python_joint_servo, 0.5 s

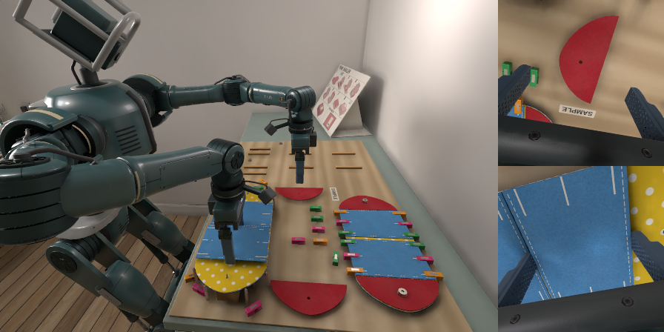R joints 107 51 -112 113 -83 77 -120, 420 -210 64, 0 2 -100, 0 -100 -2, 109. L joints 92 11 -87 59 -90 94 48, 571 56 103, 0 0 -100, 1 100 0, 110. Torso joints 327. Base. Camera 545 -683 494, -15 88 -45, 99 13 -7
right.servo_j([1.859, 0.884, -1.956, 1.972, -1.457, 1.337, -2.100])
right.gripper.move(0.109)
left.servo_j([1.601, 0.186, -1.521, 1.033, -1.573, 1.637, 0.841])
left.gripper.move(0.110)
torso.move(0.327)
base.move(0.000, 0.000, 0.000)

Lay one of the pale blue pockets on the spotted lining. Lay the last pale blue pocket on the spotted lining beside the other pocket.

right.servo_j([1.853, 0.883, -1.959, 1.972, -1.463, 1.331, -2.099])
right.gripper.move(0.110)
left.gripper.move(0.088)
